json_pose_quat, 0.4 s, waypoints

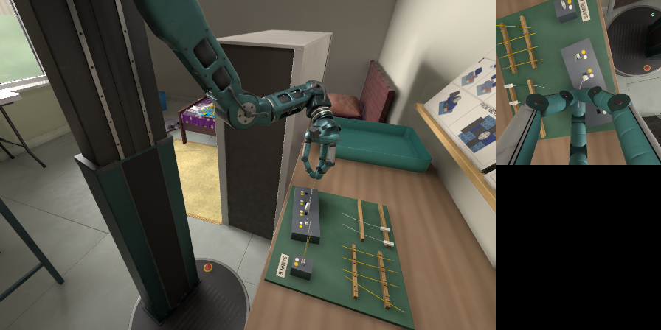R 338 297 178, 15 -37 -92, -85 42 -31, 0, tips 0 -7 152, 6 4 151, -6 3 151. Base. Camera 485 -271 572, -47 68 -55, 82 58 2
{"arm": {"position": [0.338, 0.297, 0.178], "rotation": [0.030, 0.501, -0.841, 0.202], "gripper": 0.000, "thumb": [0.000, -0.007, 0.152], "index": [0.006, 0.004, 0.151], "middle": [-0.006, 0.003, 0.151]}, "base": [0.000, 0.000, 0.000]}

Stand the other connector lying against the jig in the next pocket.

{"arm": {"position": [0.346, 0.296, 0.170], "rotation": [0.057, 0.426, -0.877, 0.216], "thumb": [0.000, -0.001, 0.149], "index": [-0.002, -0.001, 0.147], "middle": [0.003, -0.002, 0.147]}}
